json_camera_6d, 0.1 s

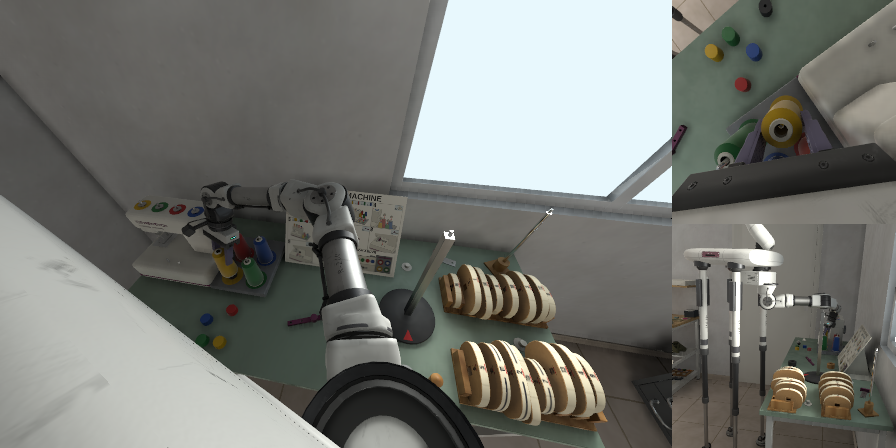R -370 109 734, -18 85 50, -84 -39 37, 46. Base. Head 29 46. Camera 1478, 0 -70 -72
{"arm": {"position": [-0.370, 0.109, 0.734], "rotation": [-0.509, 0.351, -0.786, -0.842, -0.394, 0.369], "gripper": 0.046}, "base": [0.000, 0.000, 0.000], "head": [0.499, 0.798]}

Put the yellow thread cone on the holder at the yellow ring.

{"arm": {"position": [-0.370, 0.122, 0.748], "rotation": [-0.509, 0.352, -0.786, -0.842, -0.395, 0.369], "gripper": 0.038}, "base": [0.000, 0.000, 0.000], "head": [0.499, 0.798]}
